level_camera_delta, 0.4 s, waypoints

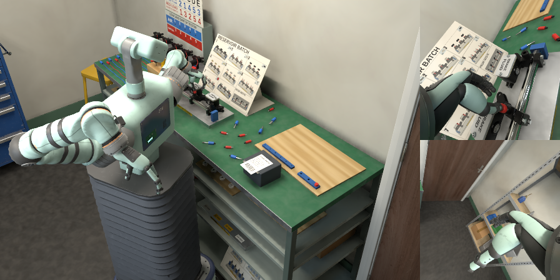R -205 779 854, 0 100 0, 88 0 -47, 81, tips 13 -10 103, 18 89 104, 3 90 105. L -109 1165 1971, 1 100 -1, -99 0 -16, 25, tips 13 -21 105, 20 -58 106, 6 -58 106. Base. Camera 1284, -3 60 80, 100 4 0

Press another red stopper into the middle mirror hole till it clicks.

R499501498 L499512499500500500499t500499500i500499500m500500500 B500500500
